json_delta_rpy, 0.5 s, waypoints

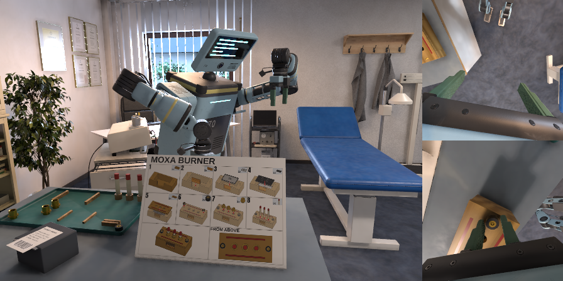R 342 -397 99, 0 0 -100, -95 32 0, 33. L 428 60 373, 0 0 -100, 0 100 0, 110. Base. Camera 1073 -1267 512, -61 77 -21, 79 62 -1

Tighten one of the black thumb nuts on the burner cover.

{"right": {"position": {"x": 0.3, "y": -0.6, "z": 0.8}, "rotation": {"roll": 0.2, "pitch": 0.3, "yaw": 59.5}}, "left": {"position": {"x": 0.4, "y": 0.4, "z": -0.1}, "rotation": {"roll": 0.1, "pitch": -0.1, "yaw": 0.0}}}
